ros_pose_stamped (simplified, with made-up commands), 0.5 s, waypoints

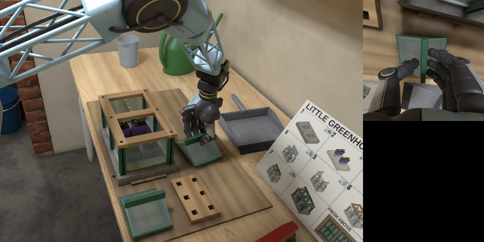R 772 155 85, -1 8 -100, -15 99 8, 18, tips 0 -23 175, 30 18 178, 0 19 178, -30 19 178. Base. Camera 339 -653 787, 33 75 -57, 93 -36 6
pose: {position: {x: 0.7723, y: 0.1553, z: 0.0851}, orientation: {x: 0.075, y: -0.996, z: -0.040, w: 0.004}}
gripper: {position: 0.0184}
thumb: {thumb_x: 0.0000, thumb_y: -0.0231, thumb_z: 0.1754}
index: {index_x: 0.0303, index_y: 0.0181, index_z: 0.1779}
middle: {middle_x: 0.0000, middle_y: 0.0186, middle_z: 0.1778}
ring: {ring_x: -0.0303, ring_y: 0.0186, ring_z: 0.1780}
base: {forward: 0.0000, left: 0.0000, turn_left: 0.000}

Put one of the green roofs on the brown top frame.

pose: {position: {x: 0.7723, y: 0.1553, z: 0.0851}, orientation: {x: 0.074, y: -0.996, z: -0.040, w: 0.005}}
gripper: {position: 0.0000}
thumb: {thumb_x: 0.0000, thumb_y: 0.0003, thumb_z: 0.1667}
index: {index_x: 0.0303, index_y: 0.0035, index_z: 0.1737}
middle: {middle_x: 0.0000, middle_y: 0.0045, middle_z: 0.1739}
ring: {ring_x: -0.0303, ring_y: 0.0029, ring_z: 0.1736}
base: {forward: -0.0001, left: 0.0000, turn_left: 0.000}
